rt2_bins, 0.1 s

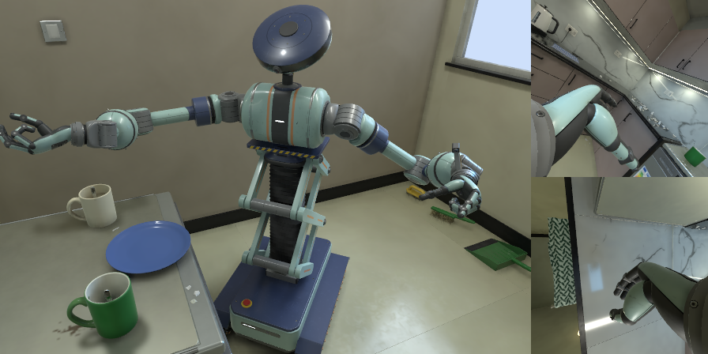R 717 -493 276, 30 -73 61, 87 -5 -49, 26, tips 15 26 124, 23 67 125, 6 67 125, -10 40 66. L 410 532 99, 70 -68 -23, -71 -68 -16, 72, tips 15 12 123, 15 -105 124, 6 -43 74, -10 -40 66. Camera 1265 417 586, -81 -33 -48, -38 93 0

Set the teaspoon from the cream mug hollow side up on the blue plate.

0 127 134 126 142 128 125 187 128 128 128 128 128 128 128 128 128 128 128 128 128 128 128 128 128 128 66 128 128 128 128 128 128 128 128 128 128 128 128
